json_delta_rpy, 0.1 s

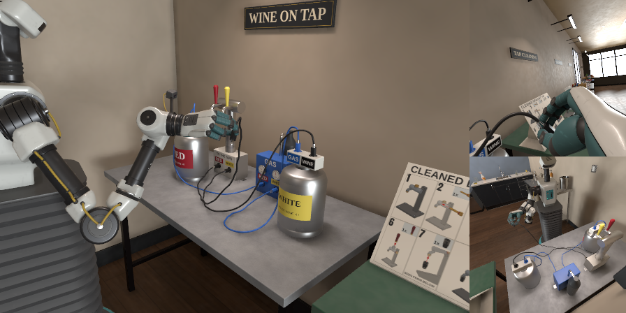R 524 -413 1128, 87 -17 -47, 12 -83 54, 9, tips 16 35 123, 23 59 124, 6 61 125, -10 43 56, -22 42 51. Base. Camera 47 -1201 1363, 50 81 -32, 85 -52 1

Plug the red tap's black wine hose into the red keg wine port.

{"arm": {"position": {"x": -14.0, "y": 5.8, "z": 12.5}, "rotation": {"roll": 2.3, "pitch": -4.6, "yaw": -2.6}, "grip": 0.00}}
